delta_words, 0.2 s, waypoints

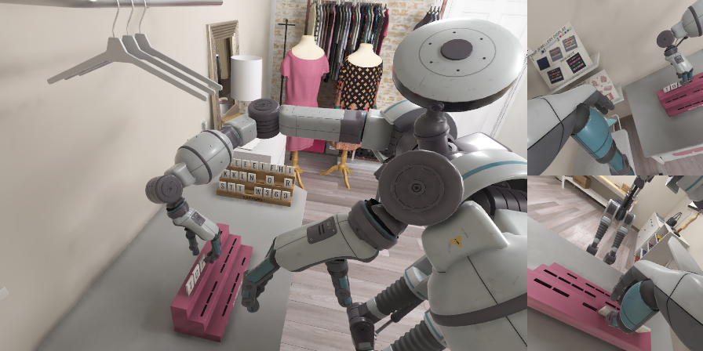R -162 707 713, -9 100 2, 96 9 -27, 24, tips 22 36 153, 30 80 154, 6 80 154. L 75 399 317, 1 100 1, 100 -1 -2, 119, tips 21 14 152, 30 -130 154, 6 -130 154. Base. Camera 894, 2 50 87, 100 -5 0

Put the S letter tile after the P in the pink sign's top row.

R left 2 up 14 away 99 cw 14 tipleft 1 open 1t500500500i500501500m500501500 L up 1 tipaway 0t500500500 B500500500
